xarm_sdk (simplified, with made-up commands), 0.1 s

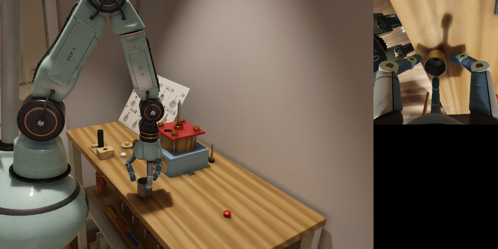R 255 -84 63, -7 2 -100, 68 -73 -6, 66, tips 0 -41 146, 35 20 146, -35 20 147. Base. Camera -203 -941 641, 54 76 -36, 82 -57 5
arm.set_servo_cartesian([254.9, -83.6, 62.8, -176.5, 2.0, 43.2])
arm.set_gripper_position(392)
arm.move_thumb(0.0, -40.9, 146.2)
arm.move_index(35.2, 20.2, 146.3)
arm.move_middle(-35.4, 20.3, 146.9)
base.move(0.0, 0.0, 0.0)

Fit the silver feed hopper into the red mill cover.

arm.set_servo_cartesian([253.9, -83.6, 54.8, -176.6, 1.9, 43.2])
arm.set_gripper_position(390)
arm.move_index(35.3, 20.3, 146.3)
arm.move_middle(-35.5, 20.3, 146.8)
base.move(-0.1, 0.1, 0.0)
